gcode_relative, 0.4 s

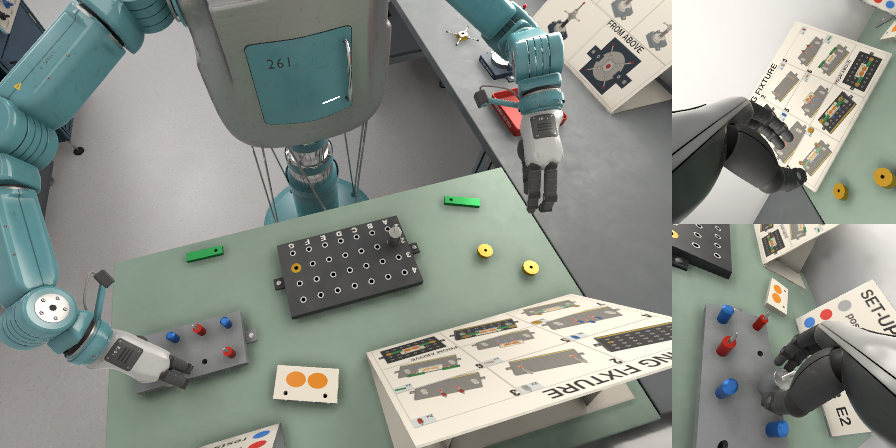R 573 -355 54, 0 0 -100, 64 77 0, 38, tips 15 20 124, 24 73 126, 6 73 125. L 493 317 185, 42 8 -90, -86 36 -37, 38, tips 15 -20 124, 24 -73 125, 6 -73 125. Base. Camera 759 -77 719, -50 9 -86, 25 97 -4

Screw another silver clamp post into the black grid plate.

T1 G91 G1 X1.0 Y0.4 Z-0.9 A0.0 B0.0 C0.0 S23.3
T1 M100 (thumb) 0.0 7.8 0.0
T1 M100 (index) 0.0 -10.4 0.1
T1 M100 (middle) 0.8 -6.3 -0.7
T2 G91 G1 X0.0 Y0.0 Z0.0 A0.0 B0.0 C0.0 S35.1
T2 M100 (thumb) 0.0 -1.5 -0.1
T2 M100 (index) 0.0 1.2 0.1
T2 M100 (middle) -0.2 0.8 0.2
